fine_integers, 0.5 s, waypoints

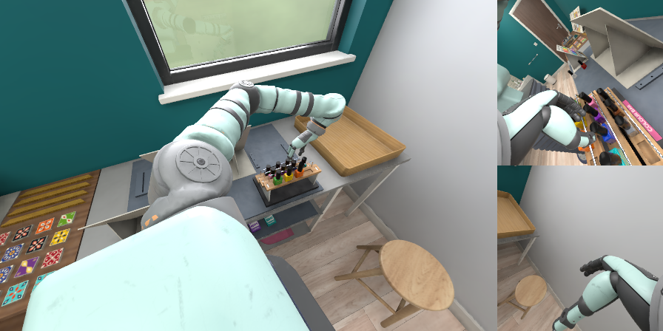R 493 -200 559, 0 0 -100, 100 0 0, 81, tips 13 -10 103, 18 89 104, 3 90 105. L 425 376 194, 1 1 -100, 100 1 1, 30, tips 13 -18 105, 18 -61 106, 4 -61 106. Base. Head 60 48. Camera 64 69 673, 29 58 -76, 86 -50 -6
49334,-19952,55858,22204,22197,27,8060,1261,-1036,10329,1783,8898,10428,339,8962,10528,42510,37562,19371,22074,22291,250,2991,1256,-1816,10460,1756,-6075,10559,363,-6059,10552,0,0,0,10453,8369

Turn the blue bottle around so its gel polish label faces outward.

49457,-19954,55804,22210,22202,8,8060,1258,-1031,10331,1785,8896,10429,337,8960,10529,42318,37619,15767,22248,22118,-46,2968,1272,-1862,10455,1752,-6074,10565,374,-6052,10549,15,-8,-1,10433,8360
